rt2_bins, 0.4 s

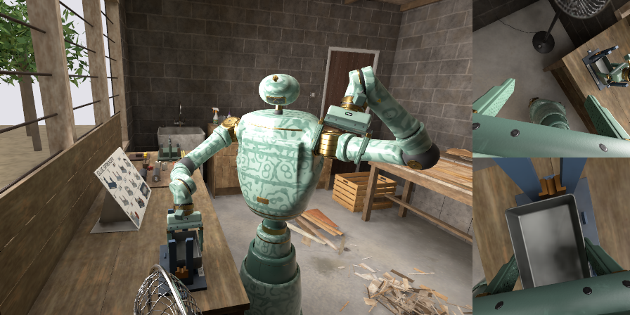R 568 -62 71, 19 24 -95, 76 -65 -1, 90. L 378 329 442, 40 -13 -91, 5 -99 16, 110. Base. Camera 1121 494 616, -80 -53 -27, -56 83 4

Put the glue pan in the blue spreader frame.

0 135 122 105 128 127 127 71 128 128 128 128 128 128 0 128 128 128
